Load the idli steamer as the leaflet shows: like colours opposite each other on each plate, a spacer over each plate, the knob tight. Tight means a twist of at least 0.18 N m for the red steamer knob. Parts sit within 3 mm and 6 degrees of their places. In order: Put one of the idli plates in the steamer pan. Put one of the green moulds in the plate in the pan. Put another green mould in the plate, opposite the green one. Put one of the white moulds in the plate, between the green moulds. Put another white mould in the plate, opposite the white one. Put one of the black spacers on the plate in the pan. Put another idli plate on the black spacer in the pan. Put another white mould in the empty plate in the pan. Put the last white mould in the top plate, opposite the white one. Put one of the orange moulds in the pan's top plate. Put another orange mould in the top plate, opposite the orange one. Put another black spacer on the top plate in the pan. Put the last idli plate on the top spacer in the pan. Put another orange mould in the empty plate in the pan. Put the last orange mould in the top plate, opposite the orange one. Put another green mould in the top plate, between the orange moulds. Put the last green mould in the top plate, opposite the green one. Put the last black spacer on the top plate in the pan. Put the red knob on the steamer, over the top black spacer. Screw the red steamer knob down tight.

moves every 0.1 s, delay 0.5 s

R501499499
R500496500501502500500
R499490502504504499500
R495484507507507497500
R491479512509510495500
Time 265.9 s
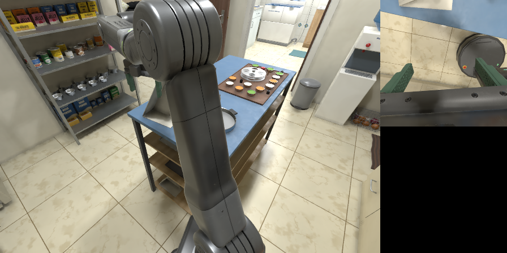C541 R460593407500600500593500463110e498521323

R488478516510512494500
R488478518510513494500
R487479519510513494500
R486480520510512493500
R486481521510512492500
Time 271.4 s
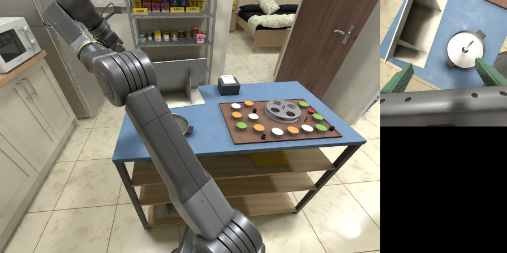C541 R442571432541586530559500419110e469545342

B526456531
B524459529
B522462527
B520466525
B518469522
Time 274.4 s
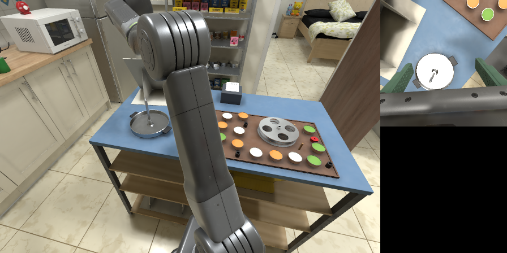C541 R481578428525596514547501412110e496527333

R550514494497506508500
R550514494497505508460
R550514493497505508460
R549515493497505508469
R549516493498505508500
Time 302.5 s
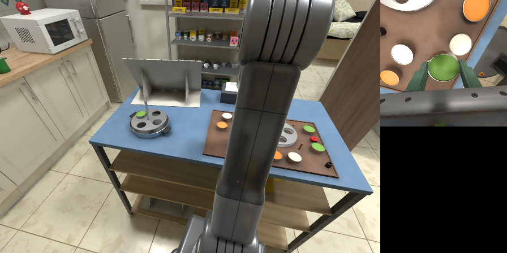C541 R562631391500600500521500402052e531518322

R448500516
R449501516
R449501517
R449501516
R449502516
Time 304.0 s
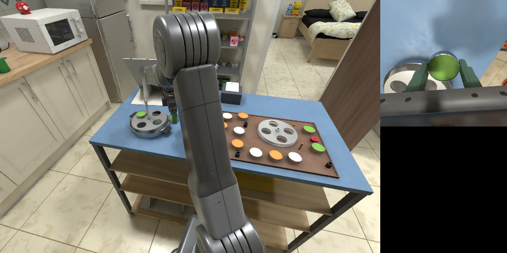C541 R479635418500600500521500402052e498530340

R497501500
hold
hold
hold
hold
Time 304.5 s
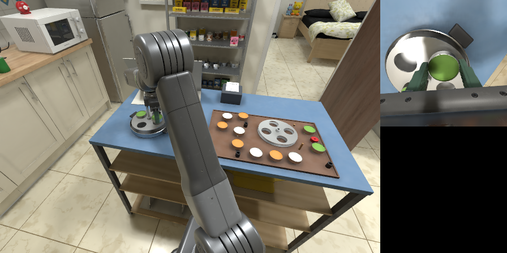C541 R463639424500600500521500402052e489537346

R502499498
hold
R502498499
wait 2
R500504499
R501510499
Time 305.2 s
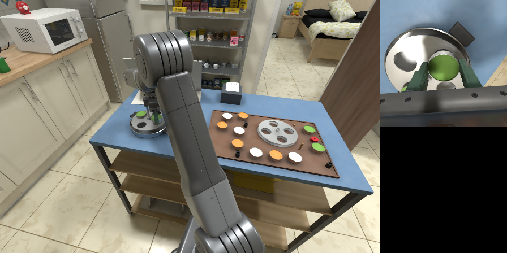C541 R463639424500600500521500402052e489537346

R501512499
R501510499500500500511
hold
R500501499
hold
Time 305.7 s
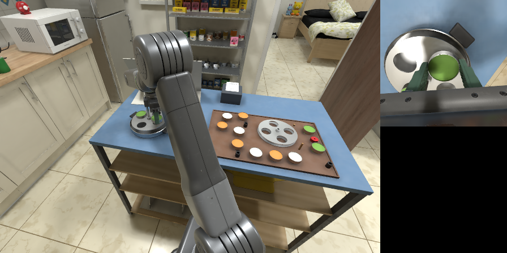C541 R463641424500600500521500402052e489537346

hold
hold
hold
hold
R503490499
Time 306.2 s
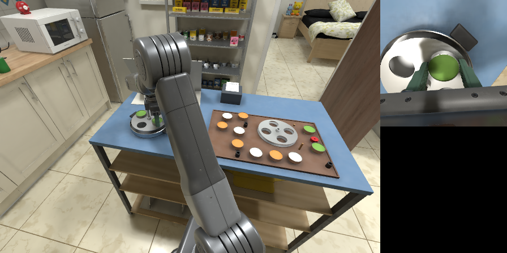C541 R463644424500600500521500402062e488538348

R508480500
R523475503
R537476507
R547482509
R550488510
R551494510
R551497510500500499503
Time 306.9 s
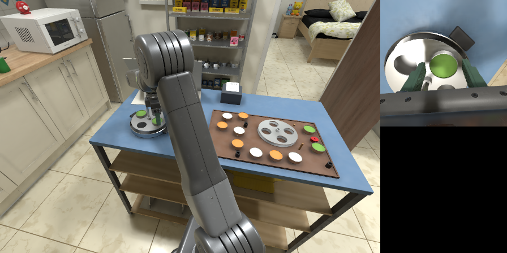C541 R465639424500600500521500402063e490537346

R552499509
R552501509
R552503510
R551504510
R551506510
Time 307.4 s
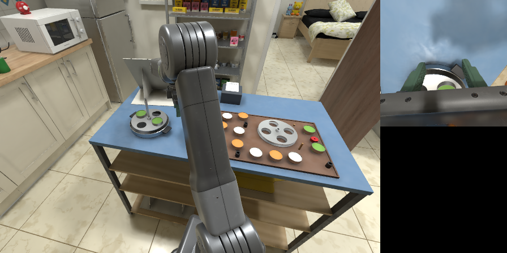C541 R493632430500600500521500402063e504533347

R551507509
R551508509
R550510510
R549512509
R545514508
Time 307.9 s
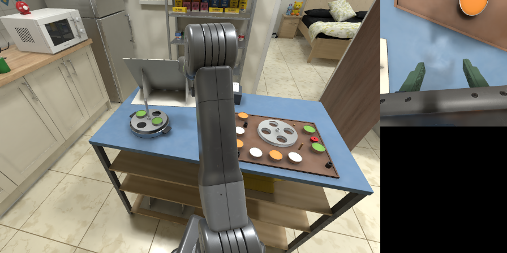C541 R518634435500600500521500402066e513534351

R533515506
R520513504
R509507501
R503502499
hold
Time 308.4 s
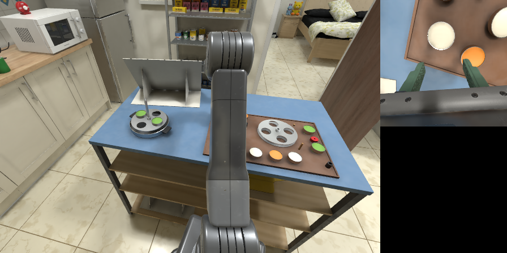C541 R545640441500600500521500402066e525540359

hold
R501506500
R501514501
R501516500
R501513499
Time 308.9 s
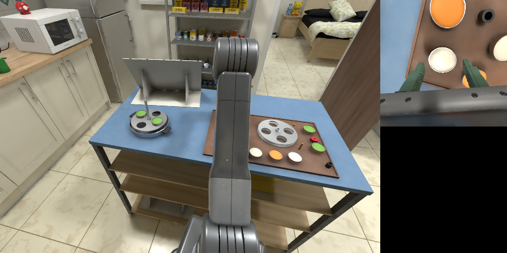C541 R553645442500600500521500402066e530544363

R501507499
R500502499
hold
R500499499500500500460
R500499499500500500460
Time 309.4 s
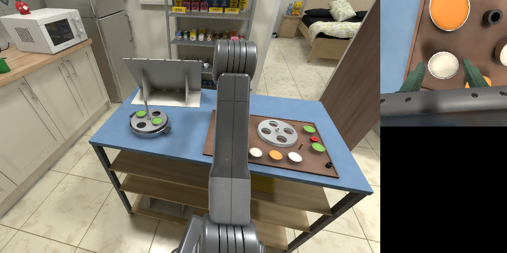C541 R553650443500600500521500402066e530546365

R500499499500500500460
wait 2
R500499499501500500490
R500498498501500500490
R497489497500500500490
R492478495
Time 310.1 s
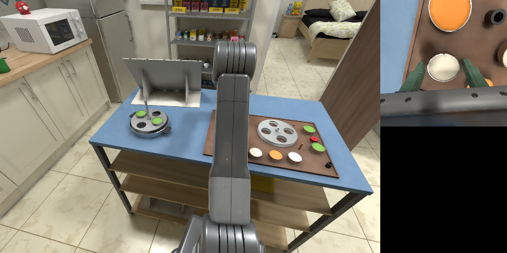C541 R553652443500600500521500402056e530547365

R479471487
R465470480
R457473476
R454478475
R453482476
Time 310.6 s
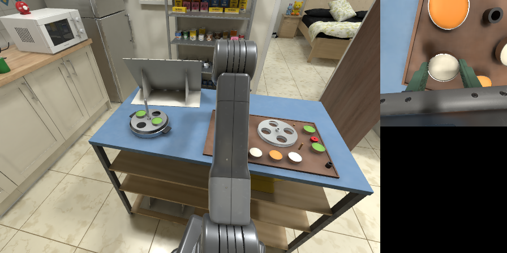C541 R552647442500600500521500402052e529544363

R451483476
R450485477
R450487478
R450489478
R449490479
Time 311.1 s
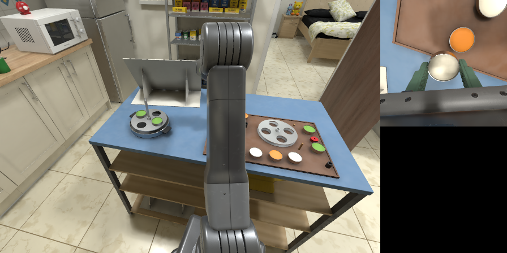C541 R532635432501600500521500402052e521534352

R448491481500500501500
R447492482
R447493484
R446495486
R445498489
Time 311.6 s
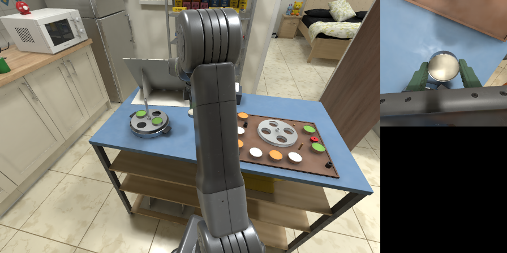C541 R504628420501600500521500402052e510527339

R445500493
R446503499
R447508505
R454517515
R464525520
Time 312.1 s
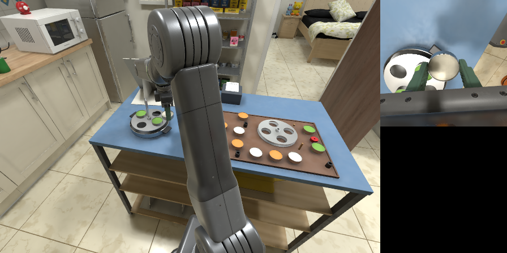C541 R472625412501600500521500402052e498526333

R479527517
R492523509
R500512503
hold
hold
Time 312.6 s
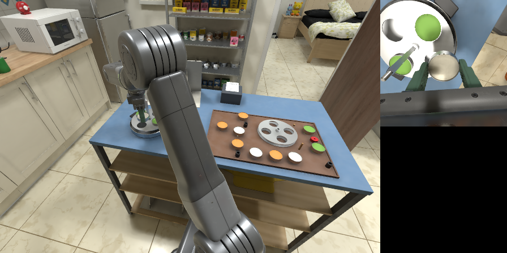C541 R448631416501600500521500402052e486533338

hold
R501505499
R501510500
R501512500
R501510499500500500511
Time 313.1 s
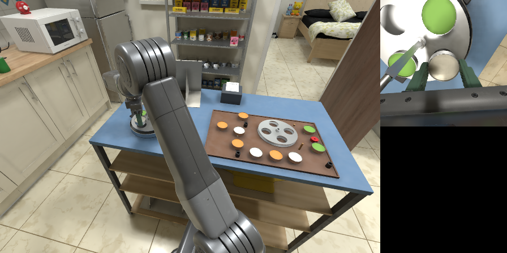C541 R444639420500600500521500402052e480540344

R501505499
hold
hold
hold
hold
hold
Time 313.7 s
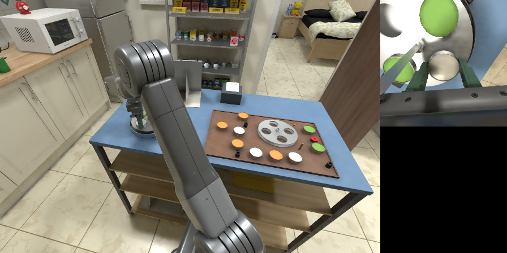C541 R444644420500600500521500402052e479541346

hold
R501489498
R502477496
R509467489
R518464482
R532468480
R544478482
R551488487
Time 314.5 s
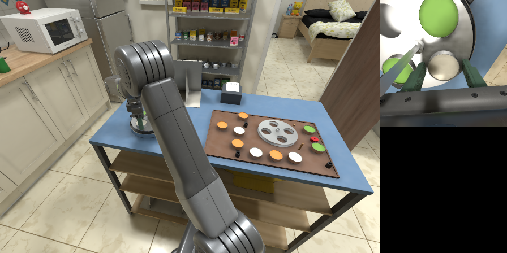C541 R444643420500600500521500402063e480541345

R552493490
R553497493
R554499495500500500503
R554501496
R554502498
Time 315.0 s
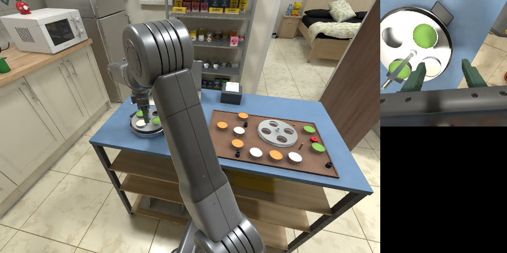C541 R460627411500600500521500402063e493527333

R554503499
R554504500
R554505501
R553506502
R553507503
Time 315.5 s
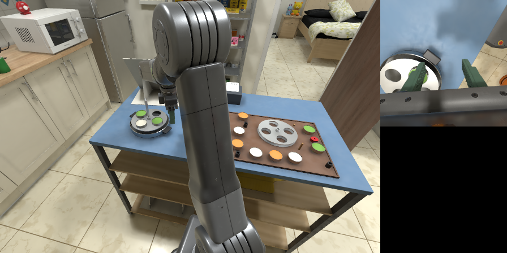C541 R485626409499600500521500402063e504522329

R553508503
R553509503
R553510504
R552512505
R551513505
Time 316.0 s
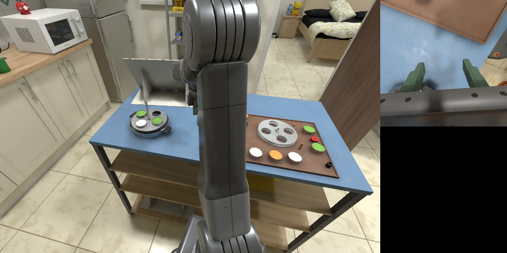C541 R514629409499600500521500402066e514521330

R549516505
R545519505
R532519504
R518516502
R508509500
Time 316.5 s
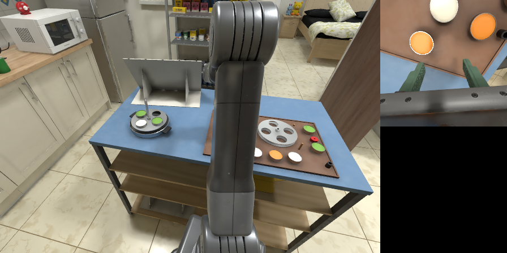C541 R545635412499600500521500402066e527525338

hold
hold
hold
hold
hold
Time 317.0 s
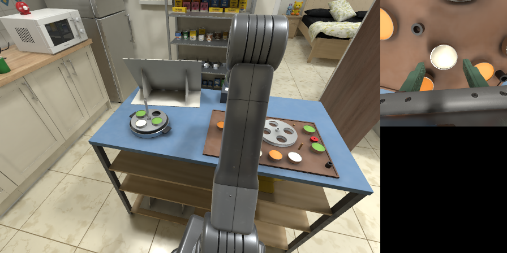C541 R562644414499600500521500402066e534530345

R499499500
hold
R499500499
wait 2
R500507499
R501514498
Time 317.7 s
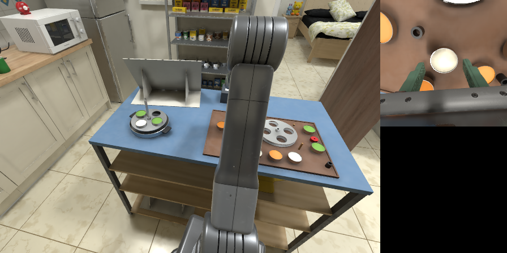C541 R563645414500600500521500402066e534530346

R501516498
R500513498
R500507499
hold
hold
R500499499500501500460
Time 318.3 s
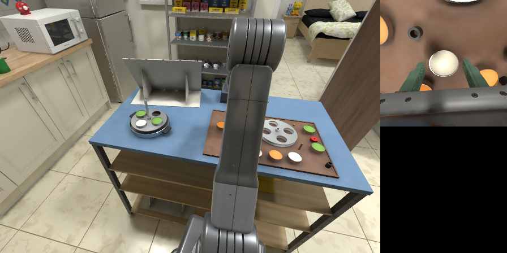C541 R563649414500600500521500402066e534531347

R499499499500501500460
R499500499500500500460
hold
R500499499500500500460
R500499499500500500490
R500497500500500500490
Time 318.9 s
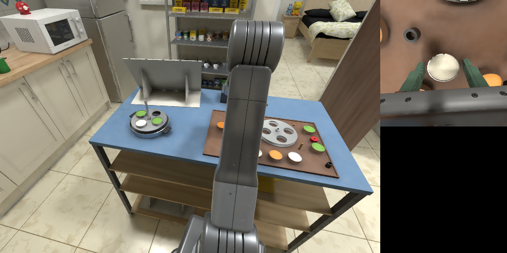C541 R563652414500600500520500402066e535533349

R497489500501500500490
R492480501
R478474505
R463473510
R454477511
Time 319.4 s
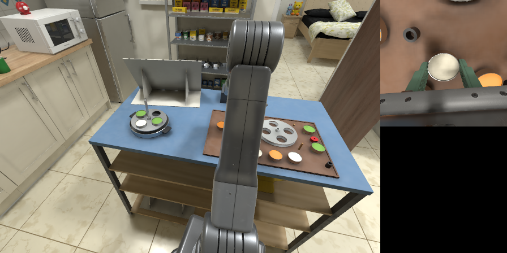C541 R563651414500600500521500402052e535533349

R451483512
R449487513
R448490513
R448492513
R448493513
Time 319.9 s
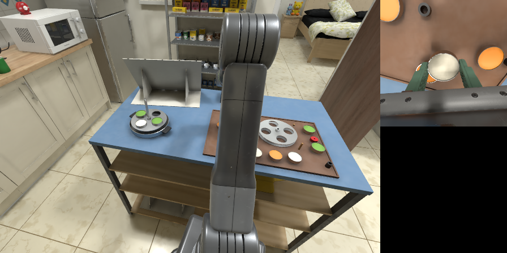C541 R551641417500600500521500402052e530529345

R448495513
R448496513500500500500
R448497513
R448498514
R448499513
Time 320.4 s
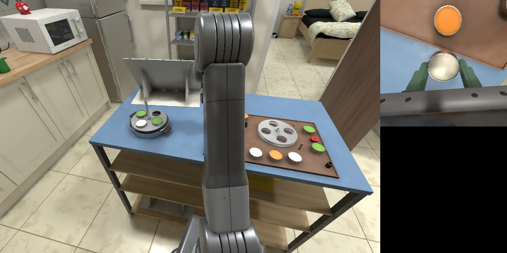C541 R523635425500600500521500402052e518529344

R449500513
R449501513
R449503513
R449505513
R452507512
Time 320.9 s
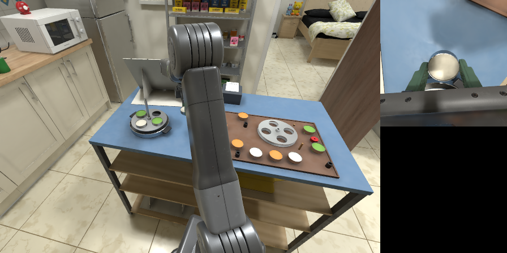C541 R492634434501600500521500402052e502535350

R464510508
R478510505
R491506502
hold
R500499498
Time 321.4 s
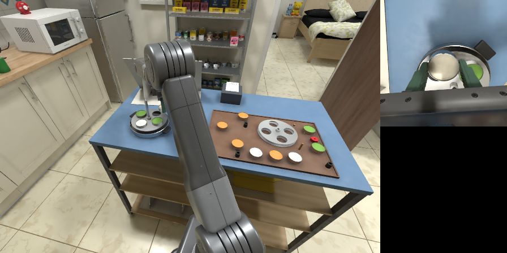C541 R467636441501600500521500402052e491544355

hold
hold
hold
hold
R502498499
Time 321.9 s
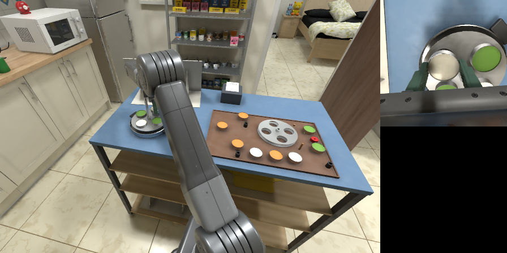C541 R459639443500600500521500402052e485550359

hold
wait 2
R500504498
R499509498
R499511499
R500510499500500500511
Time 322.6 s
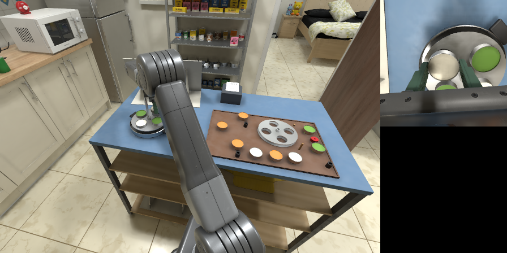C541 R459639443500600500521500402052e485550359

hold
R501501499
hold
hold
hold
hold
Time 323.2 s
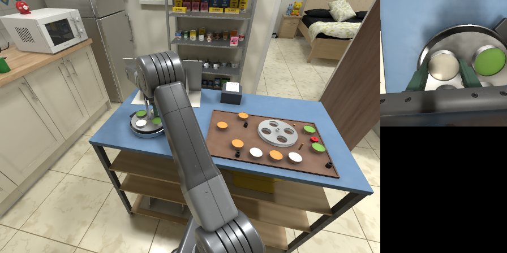C541 R459644443500600500521500402052e484552360

hold
R504489498500500501500
R509479497500500503500
R524474495499501505500
R539477494499501505500
R549482493499501506500
R551488492499501506500
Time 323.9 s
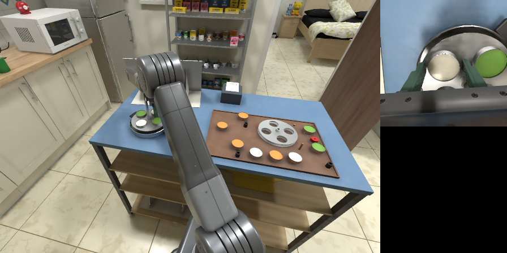C541 R459643443500600500521500402063e485551359

R552492492498501506500
R552494492498501506470
R552497492499501506500
R552498492499501507500
R553499492499501507500
